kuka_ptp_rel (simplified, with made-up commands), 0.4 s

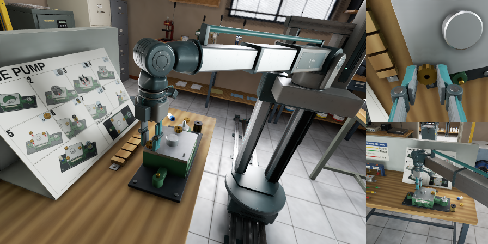R joints 40 91 197 197 0 -91 152, 704 -549 94, 0 0 -100, 21 98 0, 25. Torso joints 676. Base. Camera 1087 -390 411, -85 -17 -51, -26 96 12

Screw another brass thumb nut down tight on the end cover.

PTP_REL {A1 -0.04, A2 0.01, A3 -0.7, A4 -0.7, A5 -0.04, A6 0.17, A7 4.45}
GRIP(35.3)
